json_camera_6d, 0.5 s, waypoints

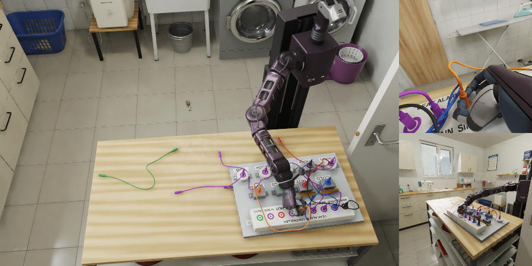R 419 315 1456, 72 63 28, -43 73 -53, 2, tips 18 28 90, 15 48 92, 6 38 52, -9 36 47, -18 35 43. Base. Camera 1427, -3 -61 -79
{"arm": {"position": [0.419, 0.315, 1.456], "rotation": [0.544, -0.260, -0.798, -0.432, 0.729, -0.532], "gripper": 0.002, "thumb": [0.018, 0.028, 0.090], "index": [0.015, 0.048, 0.092], "middle": [0.006, 0.038, 0.052], "ring": [-0.009, 0.036, 0.047], "little": [-0.018, 0.035, 0.043]}, "base": [0.000, 0.000, 0.000]}

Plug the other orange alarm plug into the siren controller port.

{"arm": {"position": [0.419, 0.310, 1.449], "rotation": [0.544, -0.257, -0.799, -0.431, 0.731, -0.529], "gripper": 0.009, "thumb": [0.018, 0.023, 0.090], "index": [0.014, 0.053, 0.092], "middle": [0.006, 0.038, 0.053], "ring": [-0.009, 0.036, 0.046], "little": [-0.018, 0.034, 0.043]}, "base": [0.000, 0.000, 0.000]}
